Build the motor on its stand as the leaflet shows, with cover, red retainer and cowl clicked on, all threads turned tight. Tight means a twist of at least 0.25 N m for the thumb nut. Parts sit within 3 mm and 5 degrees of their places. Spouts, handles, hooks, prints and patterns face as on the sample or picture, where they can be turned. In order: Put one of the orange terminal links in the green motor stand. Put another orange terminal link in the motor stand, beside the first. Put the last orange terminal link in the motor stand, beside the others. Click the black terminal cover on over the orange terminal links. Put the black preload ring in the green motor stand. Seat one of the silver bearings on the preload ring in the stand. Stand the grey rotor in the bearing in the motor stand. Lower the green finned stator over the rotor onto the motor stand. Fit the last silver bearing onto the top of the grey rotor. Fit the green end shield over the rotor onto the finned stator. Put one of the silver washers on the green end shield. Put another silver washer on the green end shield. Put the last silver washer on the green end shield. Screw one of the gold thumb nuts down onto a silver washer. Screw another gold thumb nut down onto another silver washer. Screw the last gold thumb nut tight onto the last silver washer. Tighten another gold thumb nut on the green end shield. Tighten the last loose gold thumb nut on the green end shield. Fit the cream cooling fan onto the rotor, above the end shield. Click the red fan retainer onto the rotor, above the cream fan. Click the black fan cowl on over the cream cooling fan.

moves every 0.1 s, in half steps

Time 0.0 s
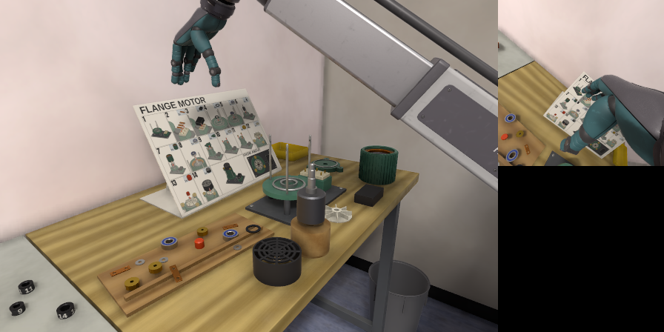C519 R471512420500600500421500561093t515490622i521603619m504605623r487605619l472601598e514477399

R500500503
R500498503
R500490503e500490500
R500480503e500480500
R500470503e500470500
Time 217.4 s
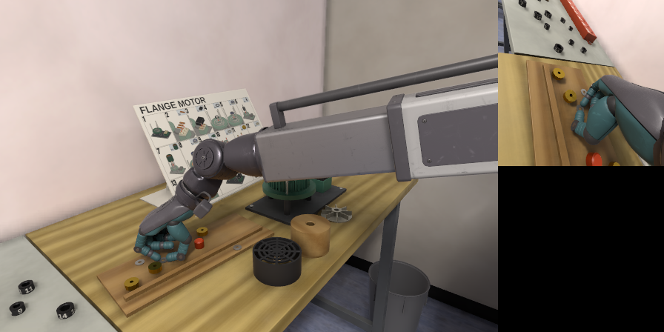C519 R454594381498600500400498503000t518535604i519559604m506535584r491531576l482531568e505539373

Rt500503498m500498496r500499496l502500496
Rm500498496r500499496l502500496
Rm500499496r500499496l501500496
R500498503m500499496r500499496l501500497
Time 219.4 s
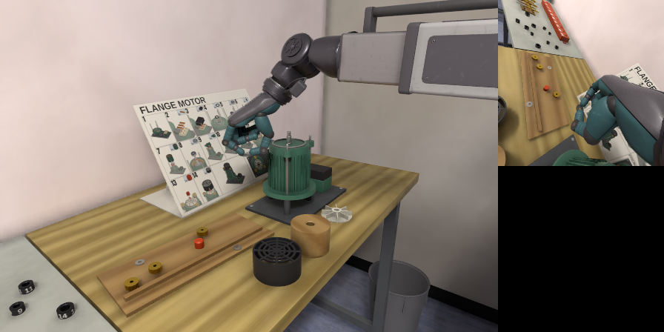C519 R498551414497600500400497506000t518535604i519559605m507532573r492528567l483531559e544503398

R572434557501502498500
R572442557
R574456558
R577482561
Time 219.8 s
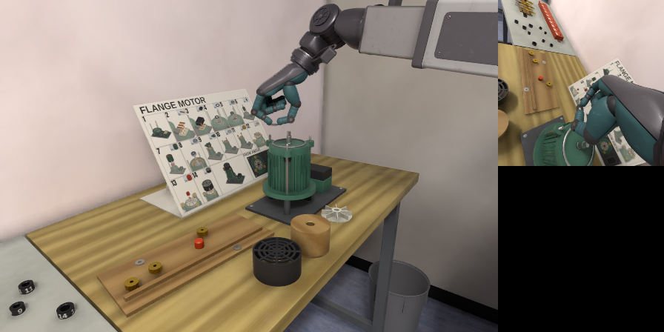C519 R513538426497600501400497507000t518535604i519559605m507532573r492528567l483531559e557493407

R580514563498502499500
R579534562
R572542557
R556538545
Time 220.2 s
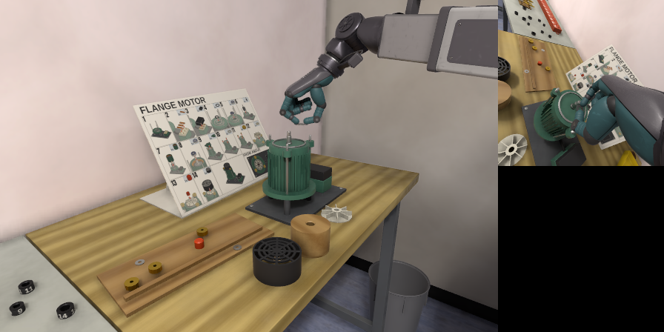C519 R530543438497600500400497508000t518535604i519559605m507532573r492528567l483531559e571497418

R535530529501502498500
R516518515
hold
R500502503
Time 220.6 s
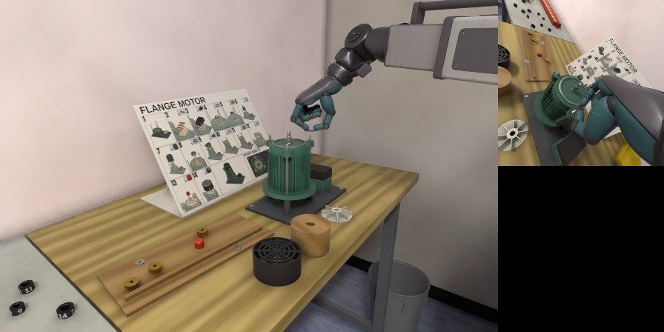C519 R535548442498600500400498509000t518535604i519559605m507532573r492528567l483531559e575500421

hold
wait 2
R496504502
R496506502
R497510500
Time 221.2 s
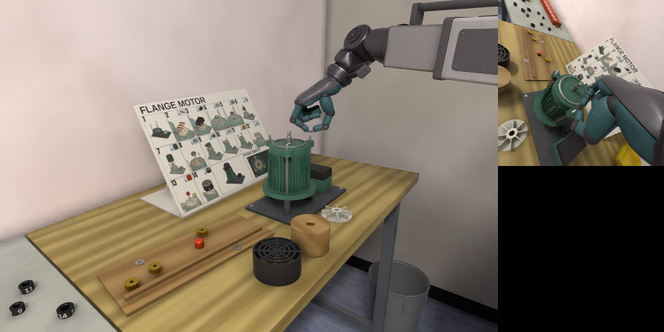C519 R535548442498600500400498509000t518535604i519559605m507532573r492528567l483531559e574501421

R497510500
R499510502
R499510502
R500510500t499503498i501494496m500500499r500501498
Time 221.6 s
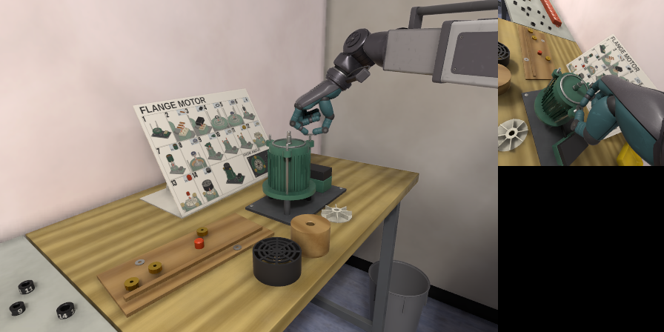C519 R534551442498600500400498509000t518535604i519559605m507532573r492528567l483531559e574502421

R500512500
R499512502
R499510502
R499510502
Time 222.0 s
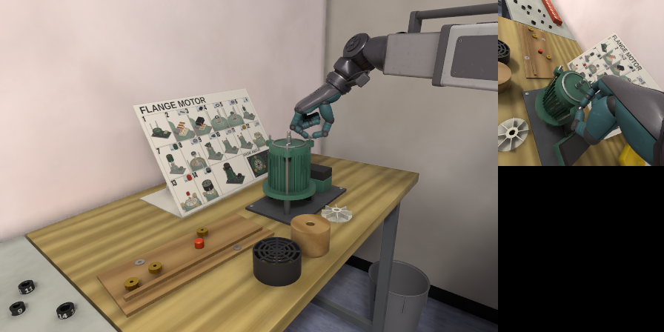C519 R535553442498600500400498509000t518536604i519559604m507532573r492529566l483531559e574504421

R499510502
R499510502
R500508500
R499500502
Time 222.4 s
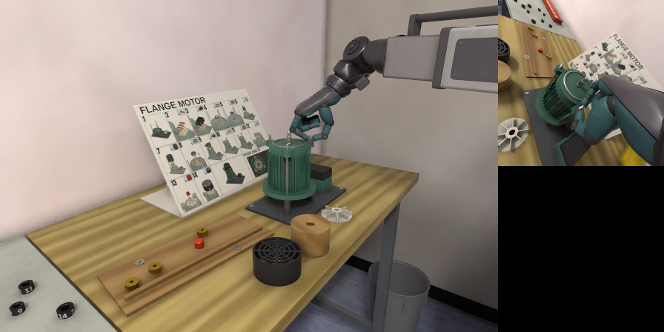C519 R534554442498600500400498509000t518535604i519559604m507532573r492529566l483531559e574506421

hold
R499500502
hold
hold
hold
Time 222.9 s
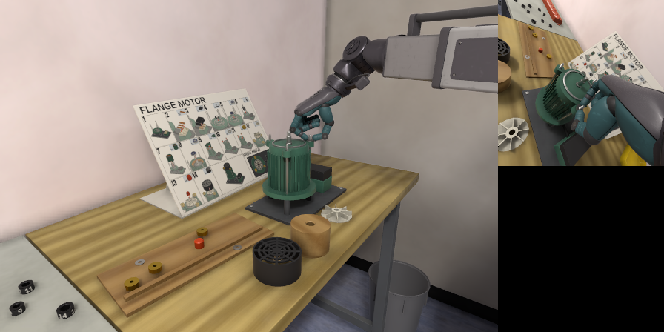C519 R534554442498600500400498509000t518535604i519559604m507532572r492529566l483531559e574505421

Rt500502499i501496498
Rt500501500i500499500r500500499
Rt500499500i500501500r500500499
Rr499500500
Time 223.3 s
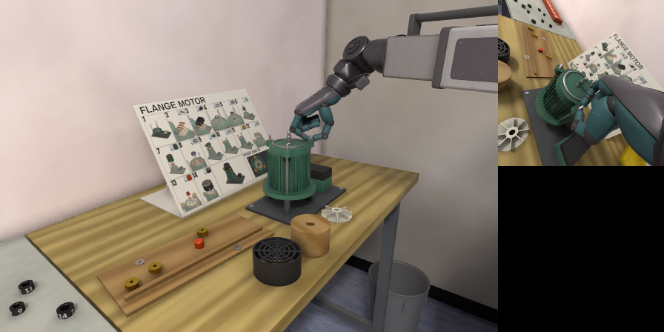C519 R534554442498600500400498509000t518535604i519559604m507532572r492529567l483531559e574505421

Rt500498500i500501500r499500500
Rt500497500i499503501m500501503r500500503l500500502
Rt500496500i499505501r500500505l500500505
Rm500502510r500500505l500500506
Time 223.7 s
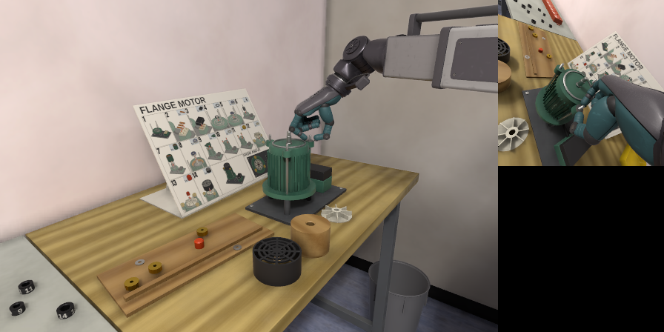C519 R535554442498600500400498509002t518531604i518562604m507533575r492529571l483531562e574505421

Ri499504501r500501503l500500505
Ri499504501m500501505r500501503l500500504
Rm500501502
Rl500501502
Ri499503502
Rl500501501
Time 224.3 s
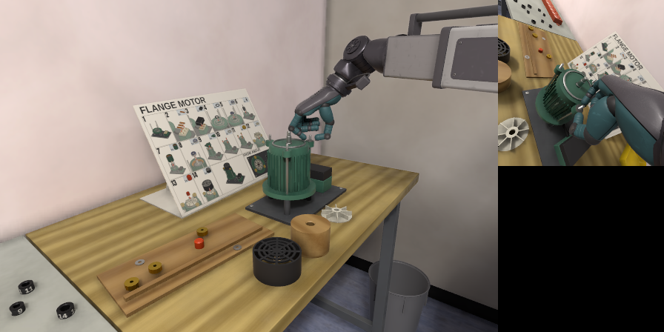C519 R535554442498600500400498509004t518530604i518564604m507535583r492530575l482531567e575505421

Ri499503502
R497500500
R497494500i499504502
R496486499500502500500
R494474495500508500500
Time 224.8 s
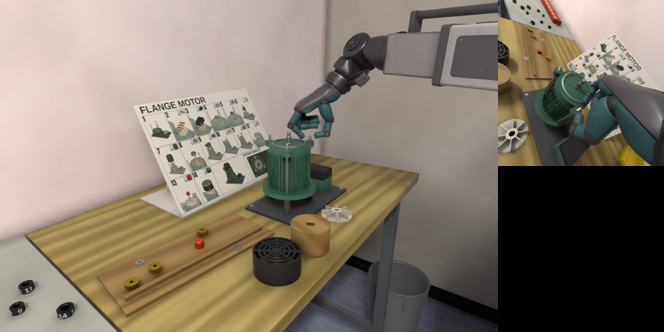C519 R534552442498600500401498510006t518530604i517568606m507535583r492530575l482531567e574504421

R488464489500514500500i500499499m499501504r499501503l500501504
R483460480500524500500t500503499i501495498m499501502r500501501l500501502
R478464473500532500500t500501500i501497499m500501503r500501502l500501503
R475466471500536500500t500501500i500498499m500501501l501500501
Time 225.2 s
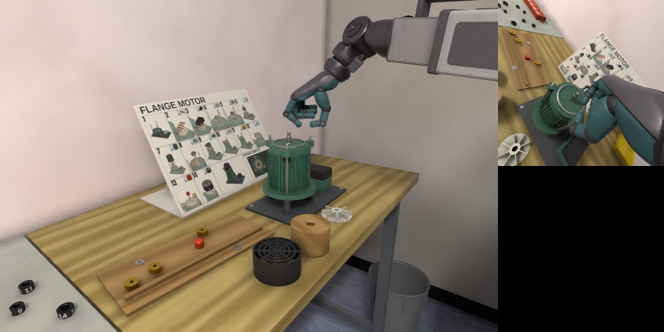C519 R531544437498600501404498529004t518532604i518565605m506536586r492531578l482532570e572498413

R472466471500536500500t500503499i500497498m500499497r500499496l501499498
R472466471500536500500t500499500i500499500m500500501r499500500l500500501
R473468470500536500500r500500501
R475478471500536500500i500501501m500501502l500501502
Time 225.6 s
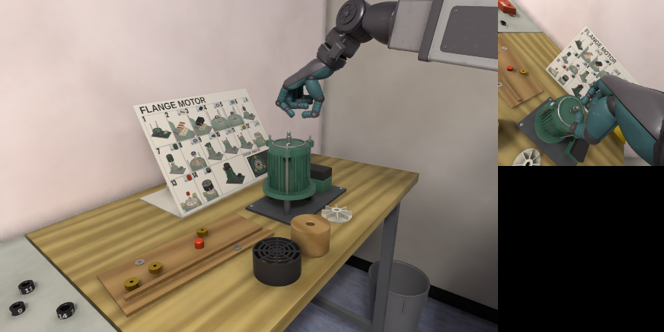C519 R525537431498600501415498553003t518531604i518564605m506536587r491531578l481532570e567492400

R473490470500536500500
R473508470500536500500
R473522470500538500500
R475530471498538499500
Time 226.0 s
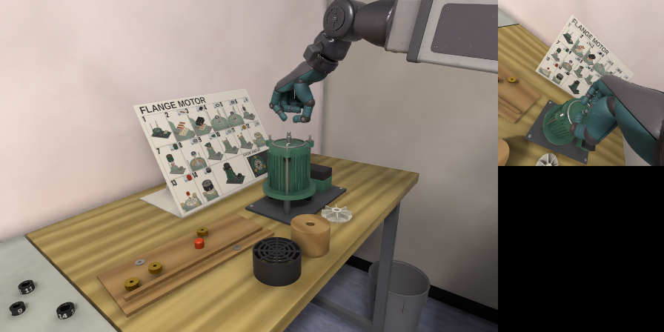C519 R520539424498600502433498574004t518531604i518564605m506536586r492531578l482532571e560493389

R475534471498536499500
R472534471500536500500
R472534471500538500500
R473534470500538500500
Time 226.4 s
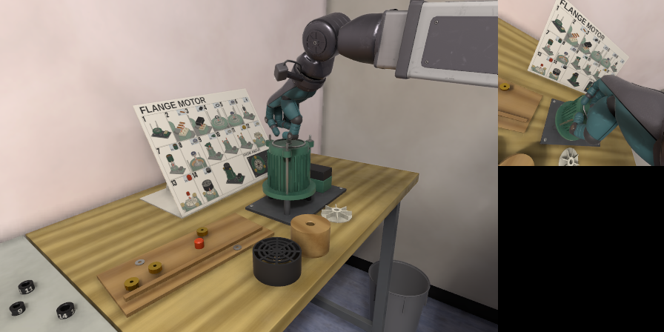C519 R514546418499600502455498589004t518531604i518564605m506536586r492531578l482532571e551498379

R473534470500536500500
R475534471500536500500
R473534472500536500500
R475534471500538500500
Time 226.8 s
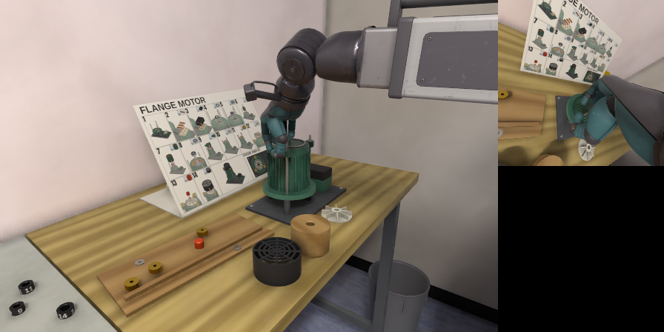C519 R509553411499600502480498598004t518531604i518564605m506536586r492531578l482532571e541504371

R475534471500538500500
R473534470498536499500
R472534471498536499500
R473534472500536500500
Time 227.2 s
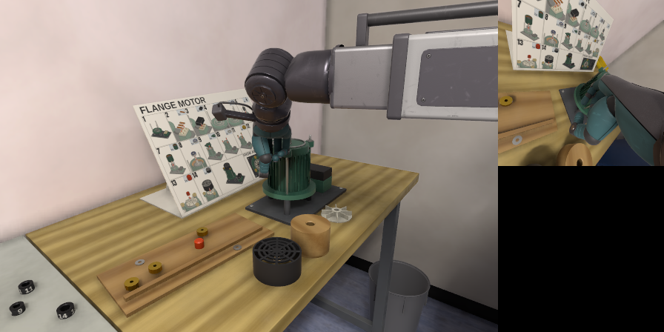C519 R503560404500600502507498600004t518531604i518564605m506536586r492531578l482532571e529510365

R473534472500536500500
R475534471498538499500
R475534471498538499500
R473534472500536500500
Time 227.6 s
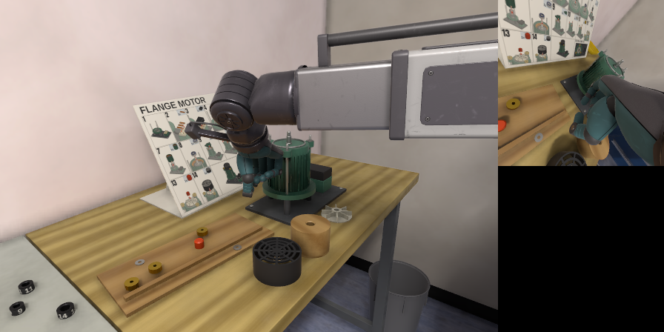C519 R498568398501600503534497594004t518531604i518564605m506536586r492531578l482532571e516516360

R473534472500536500500
R473532472498536499500
R476534472497536500500
R476534472497534500500
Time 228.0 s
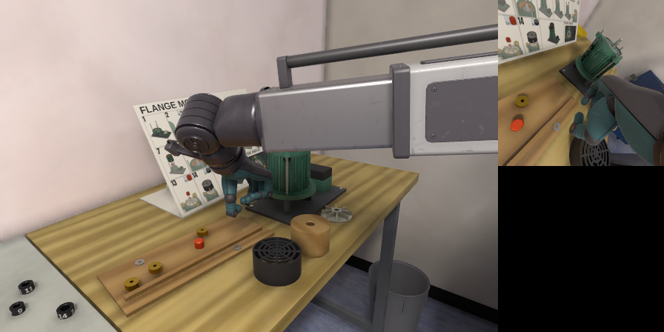C519 R492575391501600502558498582004t518531604i518564605m506536586r492531578l482532571e504522358

R478530476498530499500
R482522484498522499500
R490514490500514500500
hold
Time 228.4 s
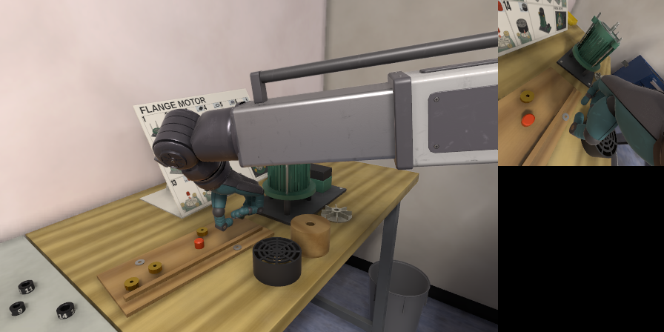C519 R489579388502600502569497572004t518531604i518564605m506536586r492531578l482532571e496526357

hold
hold
hold
R498518503497502500500
R498540503
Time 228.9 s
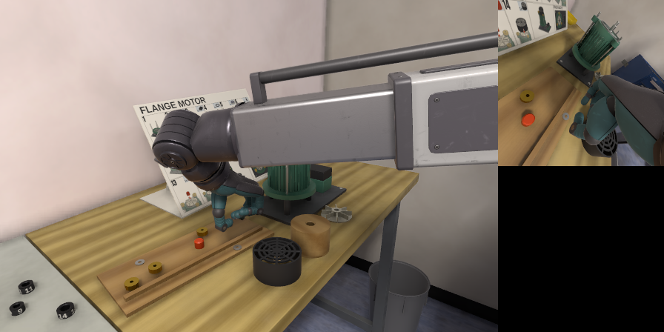C519 R489580388501600502569498572004t518531604i518564605m506536586r492531578l482532571e496527357

R498560503
R499566502
R499552502
R502530501
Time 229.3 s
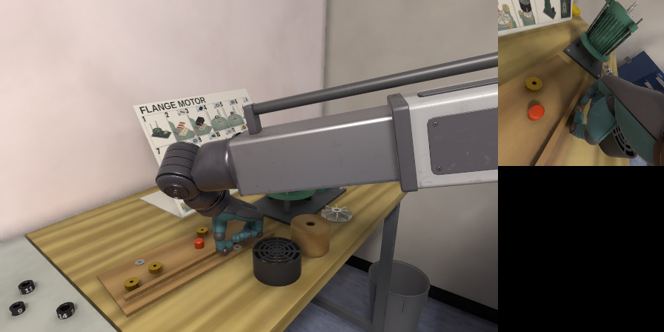C519 R489592388502600501570498572004t518531604i518564605m506536586r492531578l482532571e495538358

R502512501
hold
hold
Rt500503500i500497500
Rt500505500i500496500
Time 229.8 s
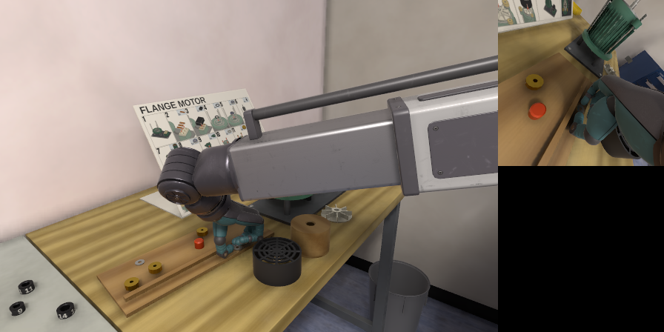C519 R489594388501600501570498572003t518531604i518563604m506536586r492531578l482532571e495539358

Ri500496500
Rt500503500i501496499
Rt500501500i500500501
Rt500500499i500498499m500500499r500500498l501500499
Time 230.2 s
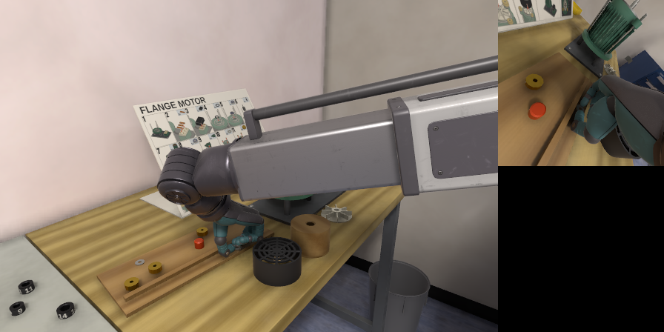C519 R489594388501600501570498572000t518535604i519560604m506536586r492531578l482532571e495539358

Rt500501498i500496498m500498496r500499496l501499496
Rm500498496r500499496l502499496
R499502502t500503498i501496498m500498496r500499496l502499496
Rm500498496r500499496l501499496
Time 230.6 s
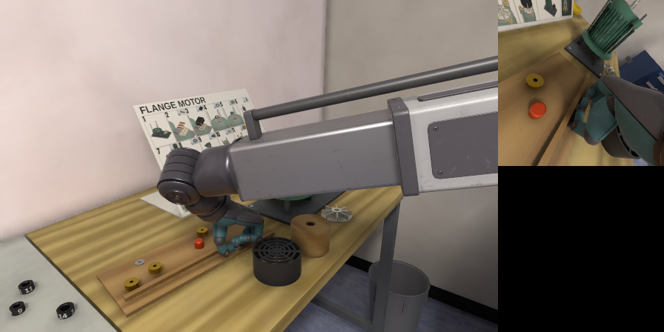C519 R489594388501600501570498572000t518535604i519559604m506534582r492530575l483531566e495539358

Rm500499496r500499496l501499496
Rm500499496r500499496l501500497
R500502503m500499496r500499496l501500497
R500496503m500499496r500499496
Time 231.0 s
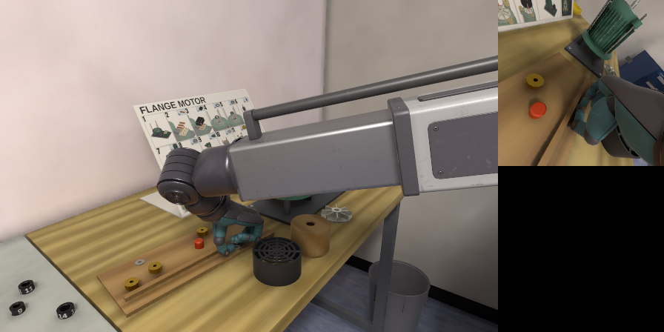C519 R489594388501600501570498572000t518536604i519560604m507533577r492529570l484530561e495539358

R500488503
R500472503t500502499i501495498m500500497r500500497l500501499
R500454503
R502440507
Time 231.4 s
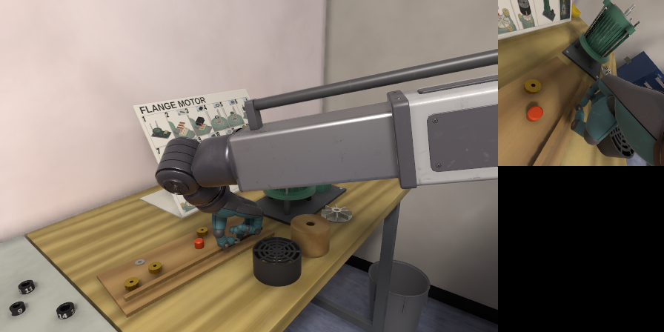C519 R489588388501600501569498572000t518535604i519560604m507532574r492529567l483531559e495534358

R507436518r500500497
R512434537
R521434558
R529432575
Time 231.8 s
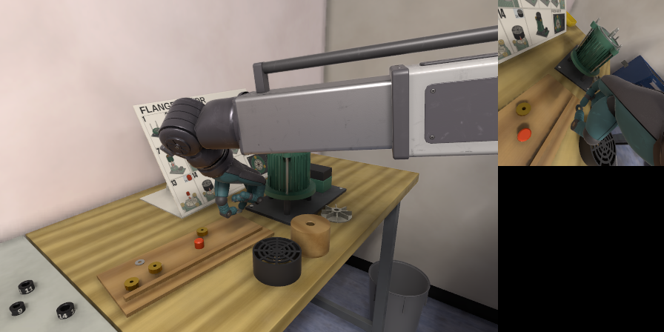C519 R491574395501600501569499572000t518535604i519559604m507532573r492529566l483531559e498522364

R530432583
R531434586
R530436586
R532434584
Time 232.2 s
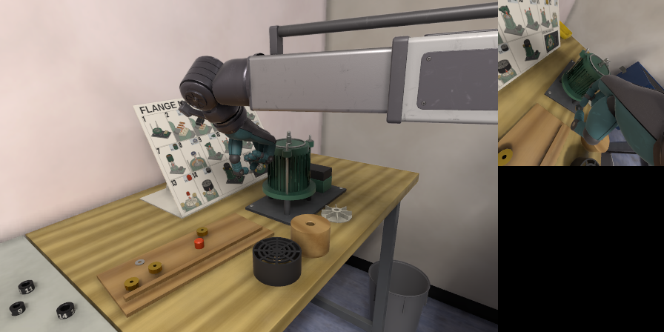C519 R498560412501600500570499572000t518535604i519559604m507532573r492529566l483531559e503510378

R532434584
R532442587
R534454591
R534472591
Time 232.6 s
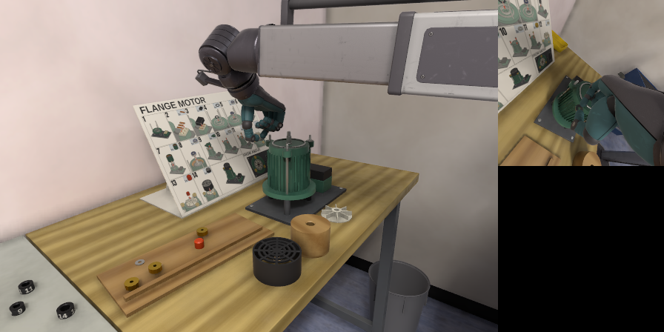C519 R505548430501600500569499572000t518535604i519559604m507532573r492529566l483531559e508500394

R532492587
R524506571
R516512545
R509510522
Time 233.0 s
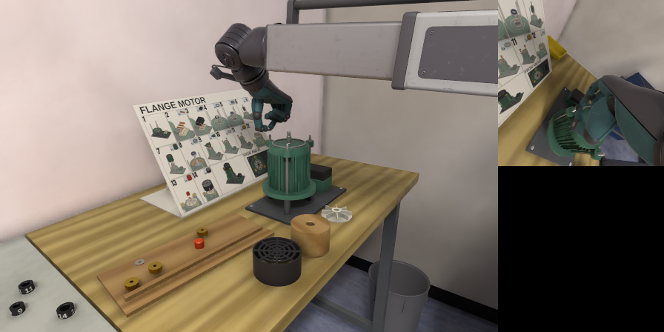C519 R510547445501600500570499572000t518535604i519559604m507532573r492529566l483531559e512499407

hold
R500502503
hold
hold
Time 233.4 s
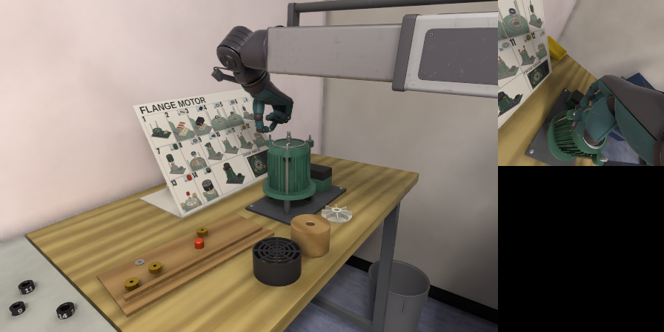C519 R510548446501600501569498572000t518535604i519559604m507532573r492529566l483531559e513500408

R500500500
R501504496
R502506494
R501508498
R502508501
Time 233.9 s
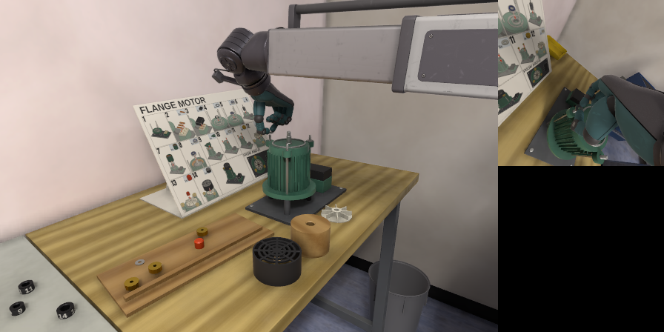C519 R511549445502600501569498572000t518535604i519559604m507532573r492529566l483531559e513501407

R500510503
R499510502
R499510502
R500510500
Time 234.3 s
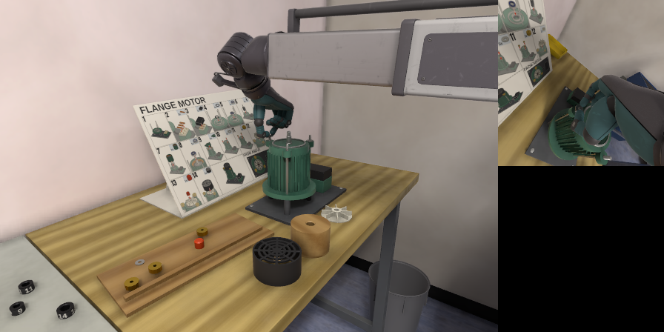C519 R511551445502600501570498572000t518535604i519559604m507532573r492529566l483531559e513503407

R500510500
R500510500
R500510503
R500510503
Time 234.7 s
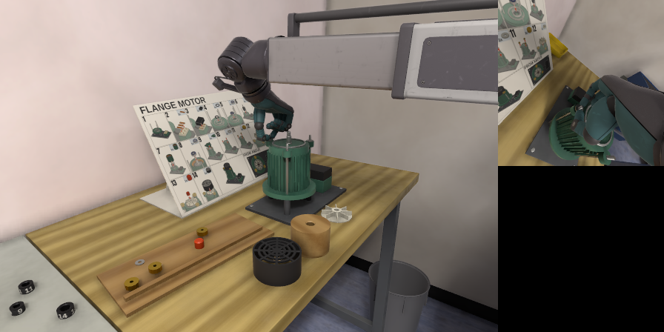C519 R511553445502600501570498572000t518535604i519559604m507532573r492529566l483531559e513505407

R499510502
R500508500
R499500502
hold
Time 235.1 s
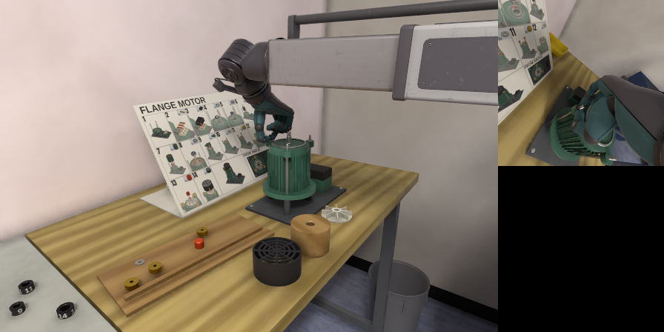C519 R511554445501600501570498572000t518535604i519559604m507532573r492529566l483531559e513505407

hold
R502500501
hold
hold
Rt500502499i500498499r500500499
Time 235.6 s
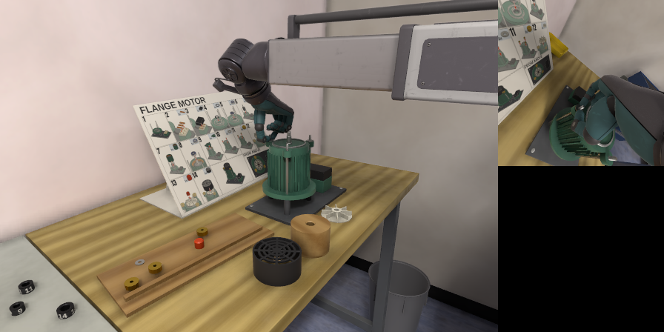C519 R511554445501600501569498572000t518535604i519559604m507532573r492529566l483531559e513505407

Rt500501500i500499500r500500499l501500500
Rt500499500i500501500r499500500l500500499
Rr499500500l500500501
Rt500498500i500502500r501500500l500500501
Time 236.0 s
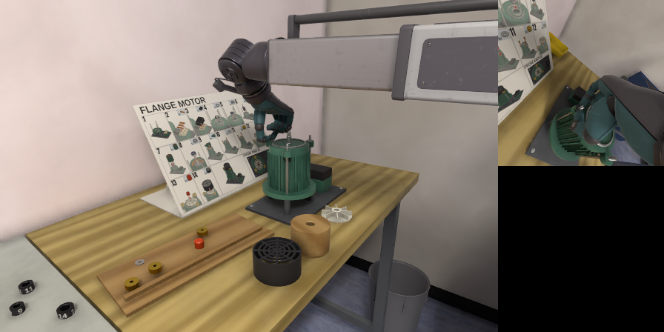C519 R511554445501600501570498572000t518535604i519560604m507532573r492529566l483531558e513505407

Rt500495501i499505501m500501506r500500503l500500502
Rm500502509l500500506
Rt500497499m500503509r499502509l500500505
Rm500503507l500501508
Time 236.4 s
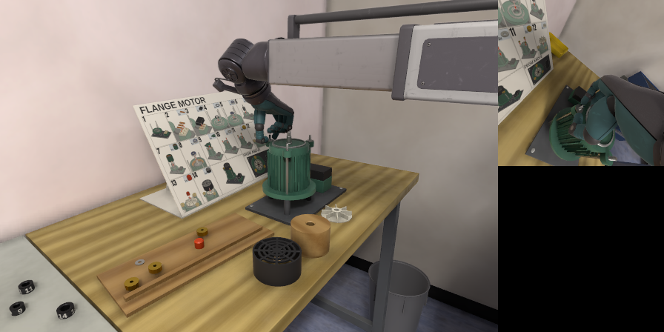C519 R511554445501600501570498572005t518530604i518565605m507535582r492530573l482531564e513505407

Rt499500499m500501503r499502506
Rm500501503l500501506
Rl500501502
Rr500500501l500501502
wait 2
R499492502l500500501
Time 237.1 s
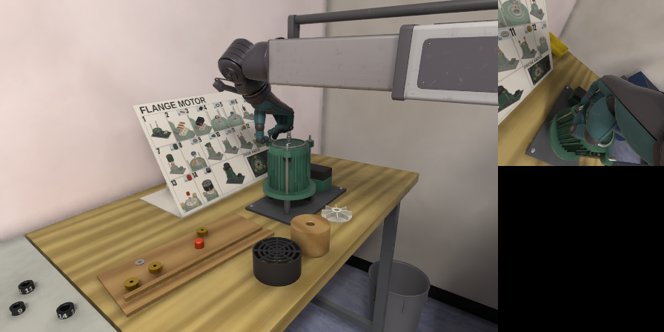C519 R511554445501600501570498572006t517530604i518565605m507536586r491531579l482532570e513505407

R499484502
R498470499
R495462496
R482470484500498500500
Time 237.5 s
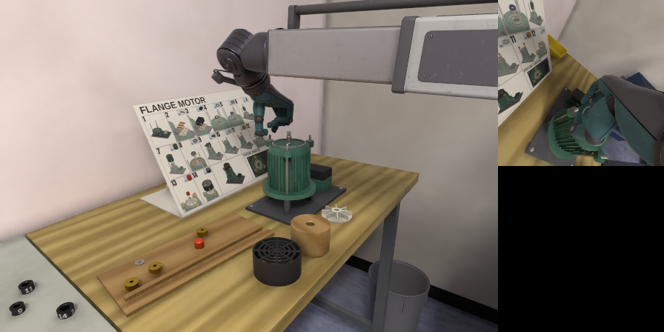C519 R510548445501600501569498572006t517530604i518565605m507536586r491531579l482532570e513500406

R466488469500496500500t500501500
R447512450500492500500
R434528438500492500500
R426536432500490500500
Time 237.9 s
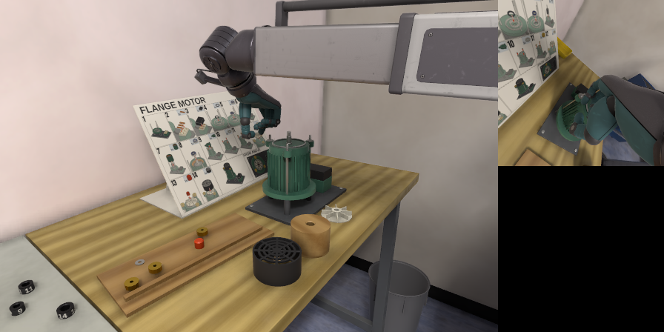C519 R500549435502600501566498575005t517531604i518565605m507536586r491531579l482532570e505501397

R426536432499490502500
R427538430499490502500
R427538430500490500500
R426538432500490500500
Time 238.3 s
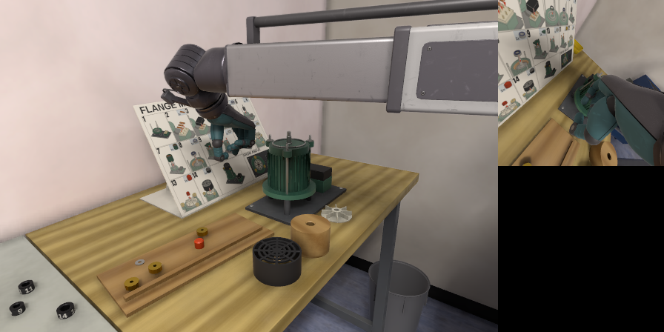C519 R485557420502600502560497580005t517531604i518565605m507536586r491531579l482532570e493508383

R426538432499490502500
R427536430499490502500
R427536430499490502500
R427538430497490500500
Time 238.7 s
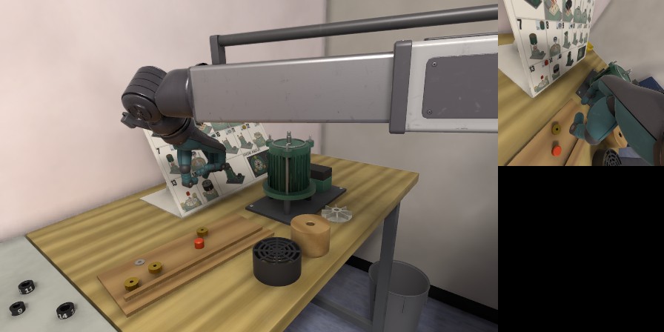C519 R469565404501600502555498584005t517531604i518565605m507536586r491531579l482532570e480515370

R428536433497490500500
R428536433500490500500
R428538433500490500500
R431536435499490502500
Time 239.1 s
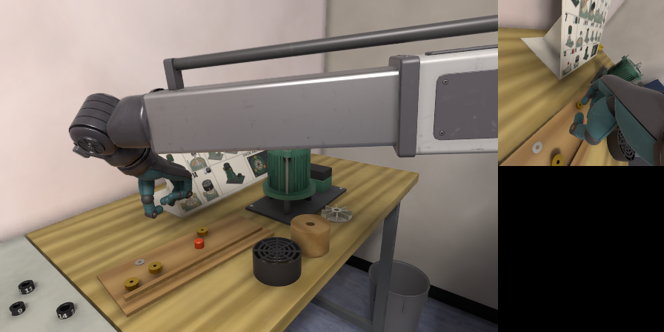C519 R453573389502600502548497587005t517531604i518565605m507536586r491531579l482532570e467522357

R439532441499492502500
R455524456499494502500
R472514474
R486506489499498502500
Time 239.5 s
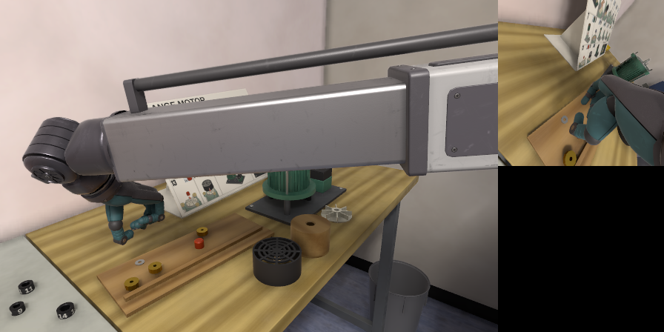C519 R443579380501600502545498590005t517531604i518565605m507536586r491531579l482532570e459527348

hold
hold
R503498502500500500500
R502502501
